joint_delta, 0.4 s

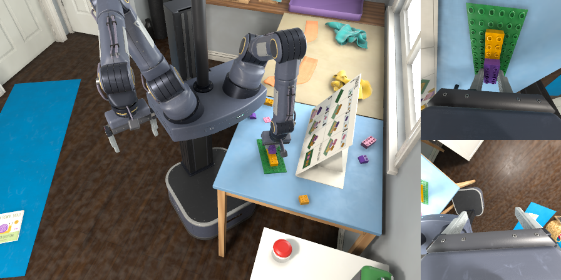R joints 9 -9 -11 102 -21 81 -18, 300 -401 1182, 0 0 -100, 0 -100 0, 110. L joints -29 64 -24 117 -2 27 -7, 300 146 812, -31 15 -94, -44 -90 0, 31. Torso joints 589. Base. Camera 956 -507 1886, -58 31 -75, 50 86 -3

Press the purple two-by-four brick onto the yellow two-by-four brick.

R500501500499500500501500 L508518503494500482500469 B500500500
